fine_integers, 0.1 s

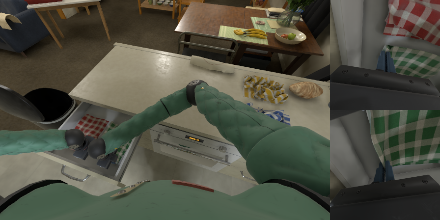R 326 290 792, 0 0 -100, 95 -30 0, 5. L 366 411 804, 0 0 -100, 95 -30 0, 2. Base. Head 0 55. Camera 128 5 1580, 57 0 -82, 0 -100 0
32629,29005,79226,25312,18592,-19,484,36605,41052,80437,-25299,-18625,53,218,0,0,0,-16,9590

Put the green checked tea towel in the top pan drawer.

32670,29044,79254,25341,18614,8,664,36592,41092,80413,-25289,-18634,58,1718,2,-7,1,-18,9588
